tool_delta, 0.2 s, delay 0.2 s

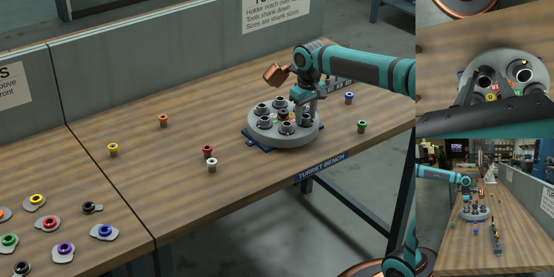R 280 1026 1522, 0 100 0, -83 0 -56, 48. Base. Camera 1102, -2 59 81, 100 3 0

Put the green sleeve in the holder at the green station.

R503494456500500500500 B500500500
